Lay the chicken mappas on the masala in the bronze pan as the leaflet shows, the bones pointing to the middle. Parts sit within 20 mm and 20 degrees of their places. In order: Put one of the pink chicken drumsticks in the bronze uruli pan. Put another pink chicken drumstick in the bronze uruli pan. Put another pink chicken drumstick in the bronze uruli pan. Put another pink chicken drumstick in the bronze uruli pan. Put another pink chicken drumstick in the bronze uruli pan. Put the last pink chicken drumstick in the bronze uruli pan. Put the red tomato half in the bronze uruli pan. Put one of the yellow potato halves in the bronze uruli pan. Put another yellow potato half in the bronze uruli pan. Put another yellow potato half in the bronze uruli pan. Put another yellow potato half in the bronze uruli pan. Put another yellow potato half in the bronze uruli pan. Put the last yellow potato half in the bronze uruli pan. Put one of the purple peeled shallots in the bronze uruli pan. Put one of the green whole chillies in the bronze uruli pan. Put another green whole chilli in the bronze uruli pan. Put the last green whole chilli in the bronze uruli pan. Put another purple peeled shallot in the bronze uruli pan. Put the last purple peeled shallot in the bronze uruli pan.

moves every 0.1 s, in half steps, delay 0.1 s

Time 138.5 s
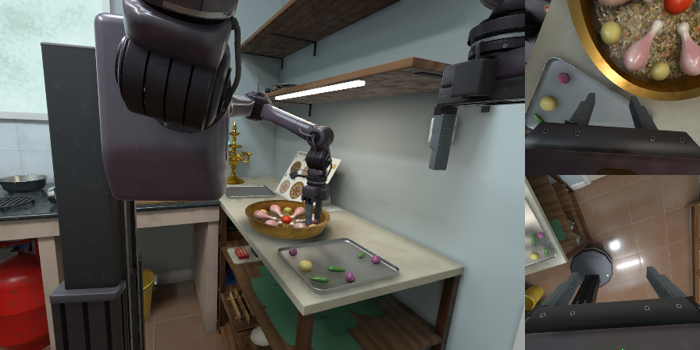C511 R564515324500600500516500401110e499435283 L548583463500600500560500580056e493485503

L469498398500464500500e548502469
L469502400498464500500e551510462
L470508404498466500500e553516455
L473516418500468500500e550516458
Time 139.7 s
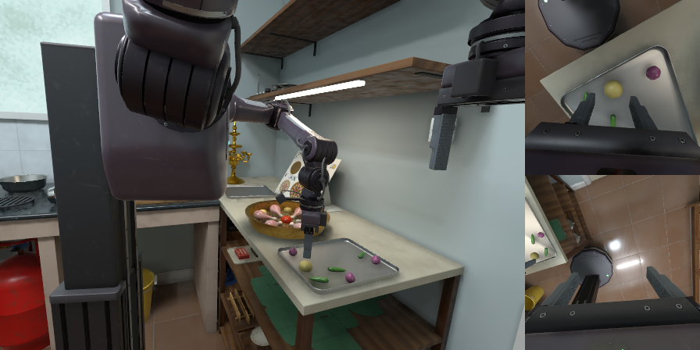C511 R563515324500600500516500401110e499435283 L537591424500600500518500598056e513493487

hold
L498498502
L499500504
hold
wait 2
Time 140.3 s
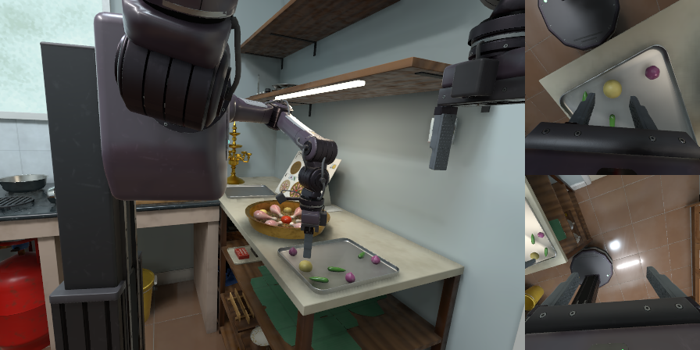C511 R564515324500600500516500401110e499435283 L537591425500600500519500598056e512493488

L498518500
L496538501
L496546501
L498544500500500500497
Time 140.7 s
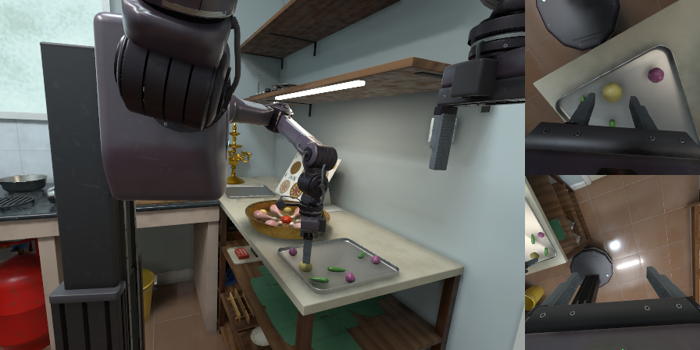C511 R564515324500600500516500401110e499435283 L537597425500600500519500598056e513495487

L498534500500500500496
L498522500
L498510500
Le503496497
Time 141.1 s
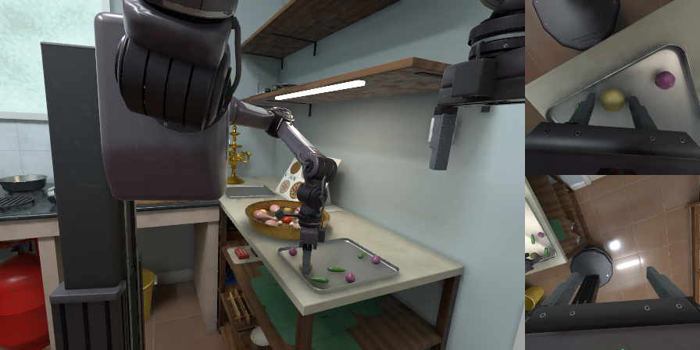C511 R564515324500600500516500401110e499435283 L537603425499600500518500598055e513499486

L498498500500500498497
hold
L498500500500500500497
hold
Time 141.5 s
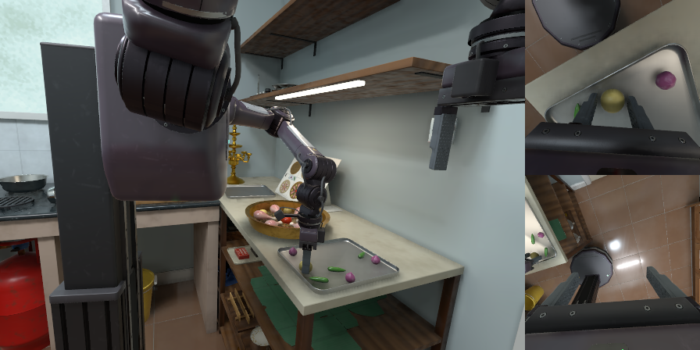C511 R564515324500600500516500401110e499435283 L537603425500600500519500598046e514499486

L498498500500500500497
hold
L498498502500500500497
hold
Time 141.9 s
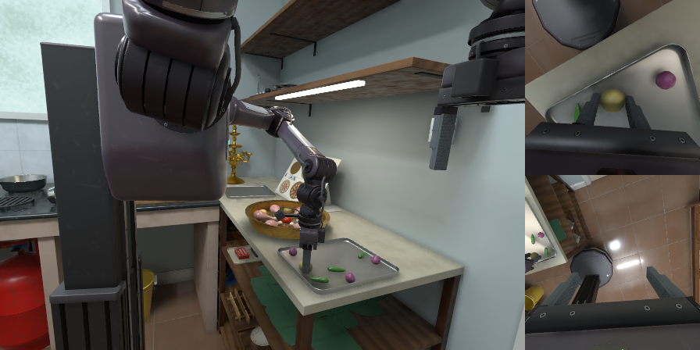C511 R564515324500600500516500401110e499435283 L537603425500600500519500598040e514499486

L498500500500500500497
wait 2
L496498501
L496486501
L498470500
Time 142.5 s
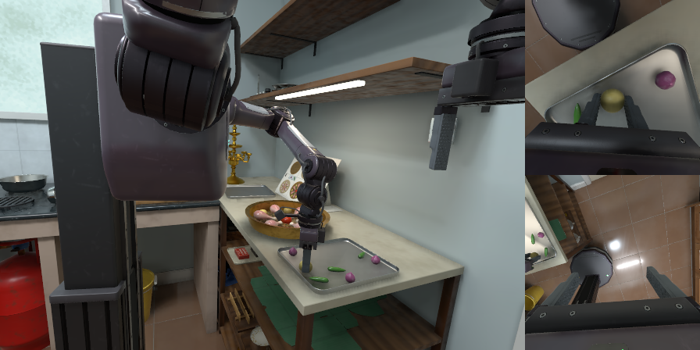C511 R564515324500600500516500401110e499435283 L537603425500600500519500598039e514499486

L498456500
L498448500
L498464500
hold
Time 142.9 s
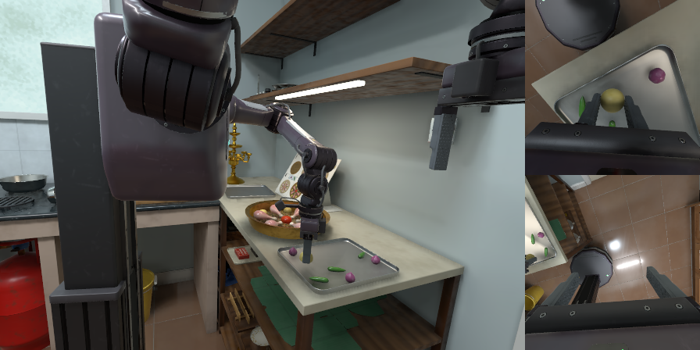C511 R564515324500600500516500401110e499435283 L537595425500600500519500598039e513495487

hold
hold
hold
L494480508
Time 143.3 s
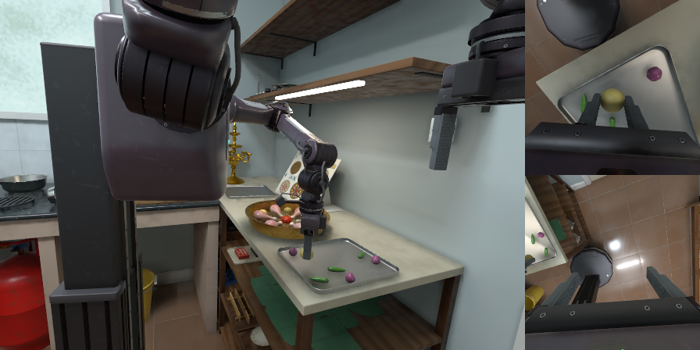C511 R564515324500600500516500401110e499435283 L537593425500600500519500598039e513494488

L490460519e486474518
L481454541500496500500e467468534
L468458567500492500500
L458474585500490500500
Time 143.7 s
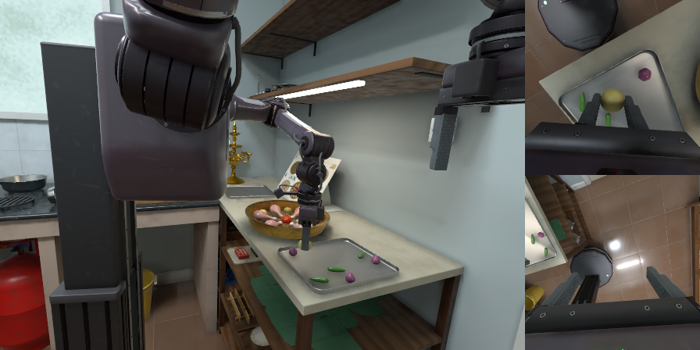C511 R564515324500600500516500401110e499435283 L535587429500600500518500598039e508490492

L452490597500490500500
L451496601500490500500
L453498601500490500500
L453500599500490500500
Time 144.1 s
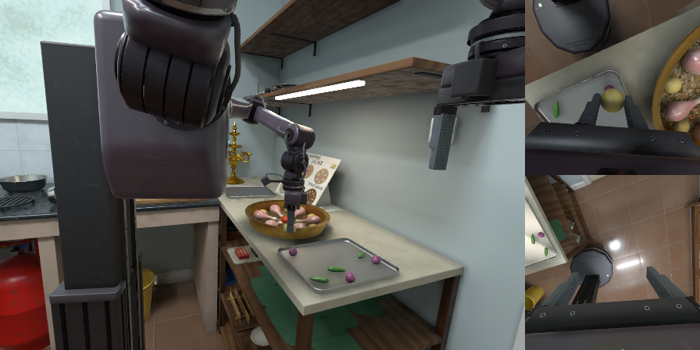C511 R563515324500600500516500401110e500434283 L525583450500600500510500599039e486489507

L453500599502490500500
L453498599502490500500
L453498599500488502500
L451502599500488502500e394514495
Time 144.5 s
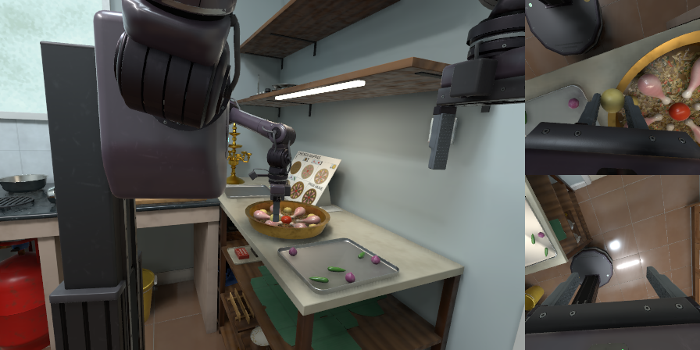C511 R563515324500600500516500401110e500434283 L515583471500600500503500600039e459491513

L452508597502490500500e404518485
L458530587502492500500e431514487
L465552573500492500500e463508490
L479562544
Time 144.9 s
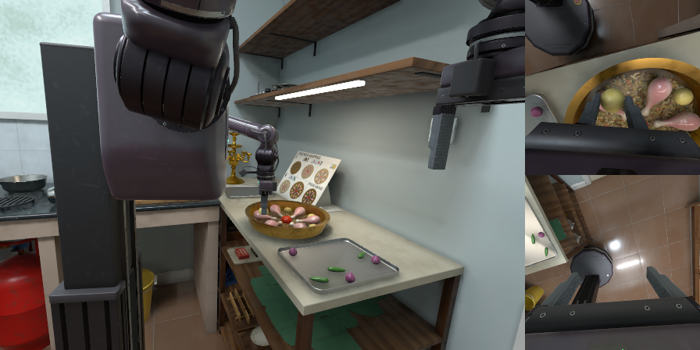C511 R563515324500600500516500401110e500435283 L505586493500600500495500600039e437494510

L491560516502498500500
L497544503
L498524500502500500507
L498508498
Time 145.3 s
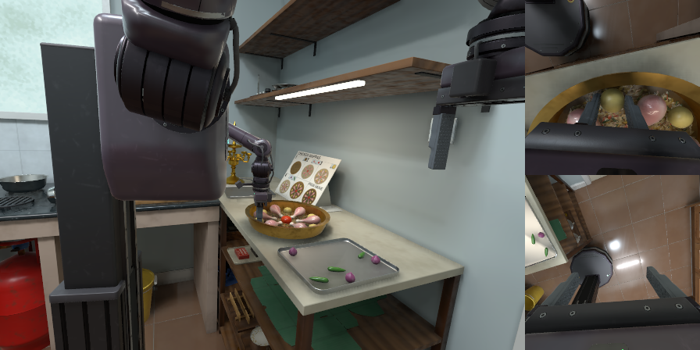C511 R564515324500600500516500401110e500435283 L502598499500600500492500600039e438494510

hold
hold
hold
hold
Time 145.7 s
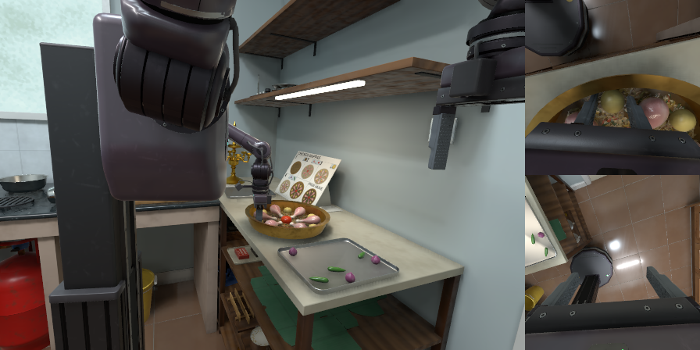C511 R563515324500600500516500401110e500435283 L502600499500600500492500600046e439494511

hold
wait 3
L499498496
hold
hold
